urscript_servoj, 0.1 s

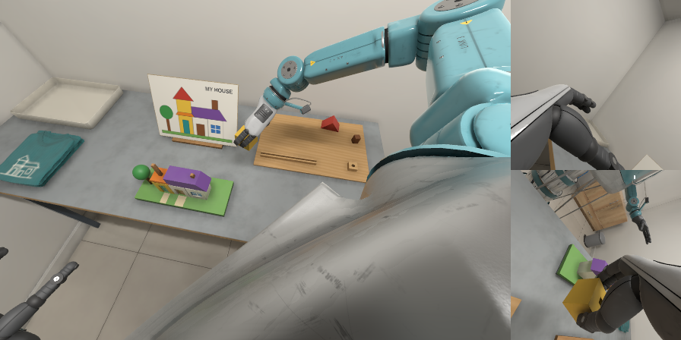R joints 98 69 -123 102 -43 37 60, 439 -276 179, 45 14 -88, -31 95 0, 44, tips 15 16 124, 21 75 125, 4 76 125. L joints -36 26 1 131 46 12 52, 366 231 277, 69 -73 -1, -71 -66 -25, 96, tips 15 12 123, 21 -106 124, 4 -106 125. Torso joints 381. Base. Head -38 58. Camera 99 -43 643, 42 -33 -85, -62 -79 0
servoj([1.7103, 1.1959, -2.1383, 1.7803, -0.7522, 0.6395, 1.0550]) # right
rq_move(137) # right
set_thumb([0.015, 0.016, 0.124]) # right
set_index([0.021, 0.075, 0.125]) # right
set_middle([0.004, 0.076, 0.125]) # right
servoj([-0.6312, 0.4531, 0.0175, 2.2802, 0.7977, 0.2092, 0.9112]) # left
rq_move(0) # left
set_thumb([0.015, 0.012, 0.123]) # left
set_index([0.021, -0.106, 0.124]) # left
set_middle([0.004, -0.106, 0.125]) # left
set_torso([0.381])
set_base([0.000, 0.000, 0.0000])
set_head([-0.6643, 1.0135])

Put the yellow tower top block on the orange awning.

servoj([1.7283, 1.0773, -2.0986, 1.7934, -0.7561, 0.7185, 1.0552]) # right
rq_move(176) # right
set_thumb([0.016, 0.041, 0.119]) # right
set_index([0.021, 0.059, 0.122]) # right
set_middle([0.004, 0.067, 0.123]) # right
set_base([0.000, 0.000, 0.0002])
